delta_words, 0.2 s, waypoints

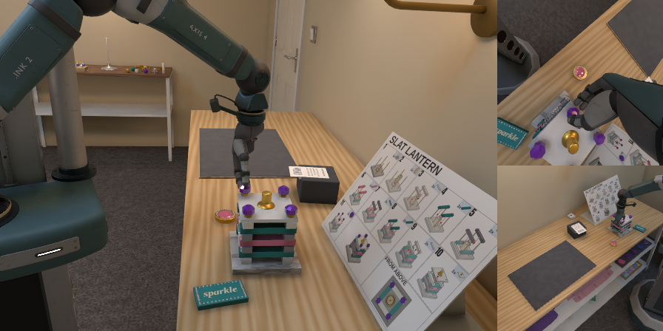R 8 383 808, 10 80 -59, -13 60 79, 22, tips 15 28 125, 21 65 126, 4 66 126. Base. Camera 545, 2 39 92, 100 -5 0

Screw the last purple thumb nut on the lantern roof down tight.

R left 3 near 2 ccw 14 close 1t500500500i500500500m500500500 B500500500
